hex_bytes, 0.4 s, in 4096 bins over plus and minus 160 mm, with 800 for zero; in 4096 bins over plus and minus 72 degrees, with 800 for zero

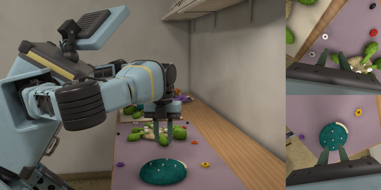R 56 303 799, 0 100 0, 97 0 -23, 30. L 44 359 1327, 0 100 0, 56 0 -83, 34. Base. Camera 440, -1 19 98, 100 3 0

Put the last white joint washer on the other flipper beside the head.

800800800800800800BB197265E9217F87FB641B00800800800
